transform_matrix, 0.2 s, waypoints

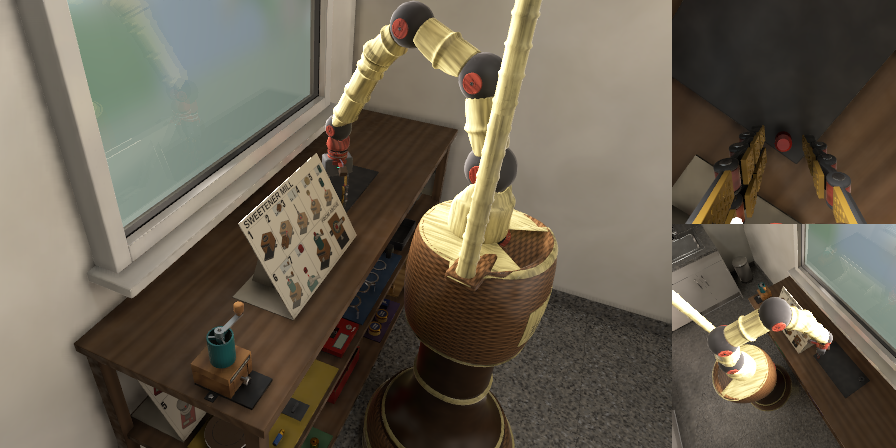R 539 -35 864, 0 0 -100, -60 -80 0, 41. Base. Camera -338 1153 1823, 48 -66 -58, -79 -61 4
matrix: 0.800 -0.600 -0.005 0.539 -0.600 -0.800 -0.002 -0.035 -0.003 0.004 -1.000 0.864; gripper: 0.041
base: 0.000 0.000 0.000

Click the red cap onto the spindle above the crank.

matrix: 0.800 -0.600 -0.002 0.539 -0.600 -0.800 -0.002 -0.036 0.000 0.002 -1.000 0.850
